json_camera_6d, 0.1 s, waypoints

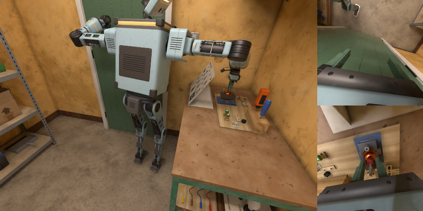R 560 -134 1146, -2 85 52, 25 -50 83, 31. L -466 -577 1385, -1 85 53, -98 -11 16, 110. Base. Camera 602, 1 -85 -52
{"right": {"position": [0.560, -0.134, 1.146], "rotation": [-0.969, -0.142, 0.204, 0.248, -0.502, 0.829], "gripper": 0.031}, "left": {"position": [-0.466, -0.577, 1.385], "rotation": [-0.194, 0.517, -0.833, -0.981, -0.112, 0.159], "gripper": 0.110}, "base": [0.000, 0.000, 0.000]}

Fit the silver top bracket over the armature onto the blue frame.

{"right": {"position": [0.560, -0.136, 1.145], "rotation": [-0.969, -0.142, 0.203, 0.248, -0.501, 0.829], "gripper": 0.031}, "left": {"position": [-0.466, -0.577, 1.385], "rotation": [-0.203, 0.515, -0.833, -0.979, -0.112, 0.169], "gripper": 0.110}, "base": [0.000, 0.000, 0.001]}
